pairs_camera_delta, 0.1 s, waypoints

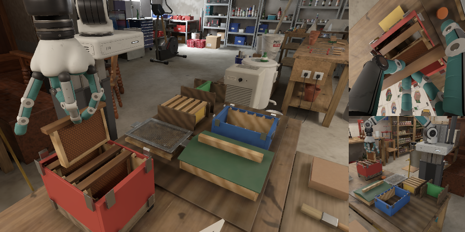R -202 -5 436, 1 89 46, 84 24 -48, 18, tips 0 -19 145, 88 -29 145, 10 12 146, -10 13 146, -94 -30 144. Base. Camera 467, 1 -88 -47

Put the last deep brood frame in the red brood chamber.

position x=+0 y=+2 z=+0 rotation rx=+0.2 ry=-0.1 rz=+0.3 grip=-14 thumb thumb_x=+0 thumb_y=+10 thumb_z=-5 index index_x=+0 index_y=+0 index_z=+0 middle middle_x=+0 middle_y=-8 middle_z=-3 ring ring_x=-1 ring_y=-7 ring_z=-3 little little_x=+0 little_y=+0 little_z=+0 | base forward=+0 left=-1 turn_left=+0.0
